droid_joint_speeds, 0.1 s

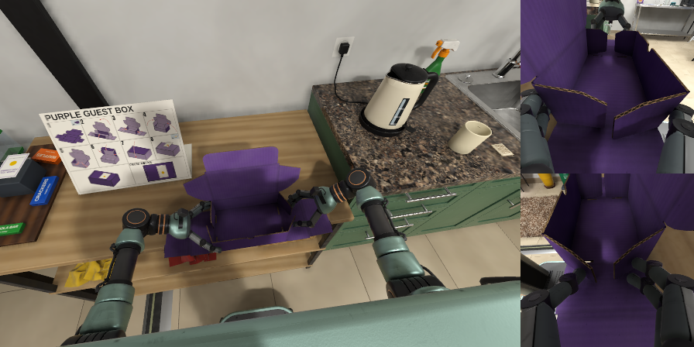R joints 6 16 82 68 -92 -4, 442 -164 842, -3 79 -62, 100 4 0, 59, tips 0 -38 145, 12 41 147, -12 35 147. L joints 3 10 77 79 -86 -10, 433 96 842, 5 -93 -38, -100 -5 -1, 126, tips 0 84 139, 12 -79 142, -12 -80 143. Torso joints 780. Base. Head -7 54. Camera 125 -9 1532, 58 -7 -81, -12 -99 0

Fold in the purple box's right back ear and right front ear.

[-0.07, -0.04, 0.11, -0.02, 0.08, 0.11, 0.61, 0.000, 0.016, 0.002, 0.000, -0.013, -0.004, 0.000, -0.017, -0.005, 0.00, 0.00, 0.01, 0.00, 0.00, 0.00, 0.00, 0.000, 0.000, 0.000, 0.000, 0.000, 0.000, 0.000, 0.000, 0.000, 0.000, 0.000, 0.000, 0.00, 0.00, 0.00]
